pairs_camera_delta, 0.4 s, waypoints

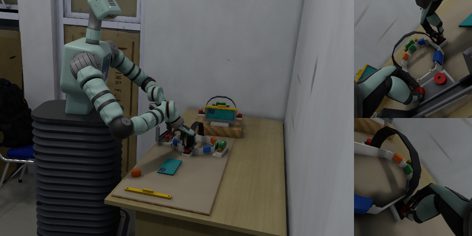R 48 133 1676, -6 95 30, 100 7 -2, 12, tips 13 27 104, 18 51 105, 3 51 105. L -26 62 1846, -6 95 30, -98 -11 14, 12, tips 13 -27 105, 18 -51 106, 3 -51 105. Base. Camera 685, 6 -95 -30

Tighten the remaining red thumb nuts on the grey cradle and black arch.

R: position x=+0 y=+8 z=+4 rotation rx=-0.9 ry=+23.9 rz=+7.8 grip=+1 thumb thumb_x=+0 thumb_y=+0 thumb_z=+0 index index_x=+0 index_y=+0 index_z=+0 middle middle_x=+0 middle_y=+1 middle_z=+0 | L: position x=+0 y=+0 z=+1 rotation rx=+0.0 ry=+0.0 rz=+0.1 grip=+1 thumb thumb_x=+0 thumb_y=+0 thumb_z=+0 index index_x=+0 index_y=+0 index_z=-1 middle middle_x=+0 middle_y=-1 middle_z=+1 | base forward=+0 left=+0 turn_left=+0.0
